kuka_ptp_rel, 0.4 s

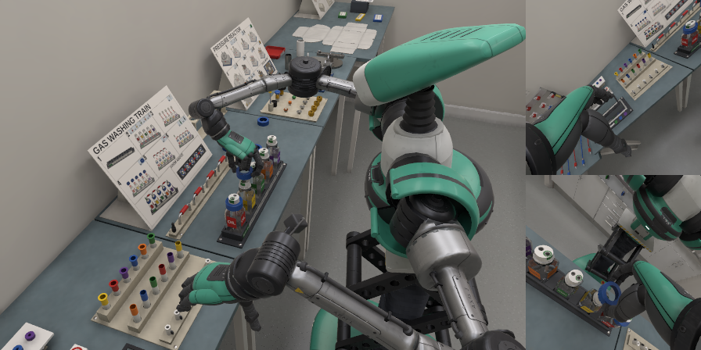R joints 103 24 -96 71 126 -111 -124, 467 -103 178, -1 0 -100, -100 7 1, 42, tips 15 18 124, 24 74 125, 6 75 125, -10 42 56, -22 42 51. L joints 109 107 -75 116 105 -79 -8, 378 433 298, -1 0 -100, -94 34 1, 96, tips 15 12 123, 21 -106 124, 4 -106 125, -13 -107 122, -28 -104 102. Torso joints 238. Base. Camera 231 828 908, 15 -77 -62, -98 -18 -2

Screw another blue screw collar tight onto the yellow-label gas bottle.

R: PTP_REL {A1 -0.76, A2 -0.58, A3 -0.17, A4 0.20, A5 -1.29, A6 -0.15, A7 -1.82}
R: GRIP(26.7)
L: PTP_REL {A1 0.02, A2 0.12, A3 -0.03, A4 -0.03, A5 0.07, A6 0.02, A7 -0.14}
